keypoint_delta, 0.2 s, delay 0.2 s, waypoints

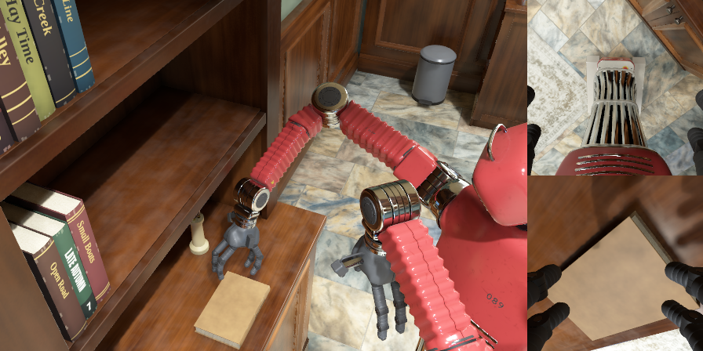R -83 1111 892, -21 94 -29, 86 31 41, 84, tips 18 -51 147, 18 49 146, -18 49 146, -18 -49 146. L 196 787 564, 0 100 -1, -37 1 93, 126, tips 18 74 147, 18 -74 147, -18 -74 147, -18 74 147. Camera 2043, 0 65 76, 100 0 0

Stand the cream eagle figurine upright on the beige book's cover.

R532505555499478472453502507t500503500i500498500m500497500r500503500 L501500500500500500500500500
